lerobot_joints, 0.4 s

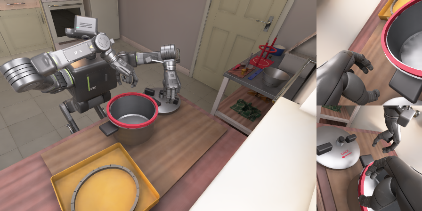R joints 141 28 -83 114 105 -74 53, 356 18 218, 0 -1 -100, 76 65 0, 46, tips 15 16 124, 24 78 126, 6 77 126, -10 40 66, -22 39 59. L joints 113 43 -71 99 88 -84 28, 527 141 175, 0 0 -100, -87 50 0, 46, tips 15 -16 124, 24 -77 126, 7 -77 126, -10 -40 66, -22 -39 60. Torso joints 186. Base. Camera 957 -430 720, -49 58 -65, 71 70 9
{"right_j1.pos": 140.8, "right_j2.pos": 27.9, "right_j3.pos": -83.5, "right_j4.pos": 114.5, "right_j5.pos": 105.4, "right_j6.pos": -74.0, "right_j7.pos": 53.4, "right_grip.pos": 48, "right_thumb_x.pos": 15.2, "right_thumb_y.pos": 16.4, "right_thumb_z.pos": 124.5, "right_index_x.pos": 23.6, "right_index_y.pos": 77.5, "right_index_z.pos": 125.7, "right_middle_x.pos": 6.4, "right_middle_y.pos": 77.2, "right_middle_z.pos": 125.6, "right_ring_x.pos": -10.1, "right_ring_y.pos": 40.0, "right_ring_z.pos": 66.0, "right_little_x.pos": -21.7, "right_little_y.pos": 38.5, "right_little_z.pos": 59.2, "left_j1.pos": 113.0, "left_j2.pos": 43.0, "left_j3.pos": -70.5, "left_j4.pos": 99.3, "left_j5.pos": 87.7, "left_j6.pos": -84.1, "left_j7.pos": 28.5, "left_grip.pos": 48, "left_thumb_x.pos": 14.9, "left_thumb_y.pos": -16.4, "left_thumb_z.pos": 124.2, "left_index_x.pos": 23.9, "left_index_y.pos": -77.5, "left_index_z.pos": 125.5, "left_middle_x.pos": 6.7, "left_middle_y.pos": -77.5, "left_middle_z.pos": 125.8, "left_ring_x.pos": -9.9, "left_ring_y.pos": -40.2, "left_ring_z.pos": 66.1, "left_little_x.pos": -21.6, "left_little_y.pos": -38.7, "left_little_z.pos": 59.6, "t1.pos": 185.6, "forward.pos": 0.0, "left.pos": 0.0, "turn_left.pos": 0.0}

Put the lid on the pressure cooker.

{"right_j1.pos": 134.5, "right_j2.pos": 19.5, "right_j3.pos": -80.1, "right_j4.pos": 108.5, "right_j5.pos": 106.0, "right_j6.pos": -68.9, "right_j7.pos": 39.5, "right_grip.pos": 48, "right_thumb_x.pos": 15.2, "right_thumb_y.pos": 16.1, "right_thumb_z.pos": 124.5, "right_index_x.pos": 23.6, "right_index_y.pos": 77.6, "right_index_z.pos": 125.7, "right_middle_x.pos": 6.4, "right_middle_y.pos": 77.3, "right_middle_z.pos": 125.6, "right_ring_x.pos": -10.1, "right_ring_y.pos": 40.1, "right_ring_z.pos": 65.5, "right_little_x.pos": -21.1, "right_little_y.pos": 38.6, "right_little_z.pos": 58.7, "left_j1.pos": 107.0, "left_j2.pos": 52.6, "left_j3.pos": -66.5, "left_j4.pos": 99.0, "left_j5.pos": 99.3, "left_j6.pos": -81.3, "left_j7.pos": 1.9, "left_grip.pos": 48, "left_thumb_x.pos": 15.0, "left_thumb_y.pos": -17.1, "left_thumb_z.pos": 124.2, "left_index_x.pos": 23.9, "left_index_y.pos": -77.5, "left_index_z.pos": 125.5, "left_middle_x.pos": 6.7, "left_middle_y.pos": -77.5, "left_middle_z.pos": 125.7, "left_ring_x.pos": -9.9, "left_ring_y.pos": -40.2, "left_ring_z.pos": 65.7, "left_little_x.pos": -21.4, "left_little_y.pos": -38.7, "left_little_z.pos": 59.6, "t1.pos": 187.0, "forward.pos": -0.1, "left.pos": 0.0, "turn_left.pos": 0.0}
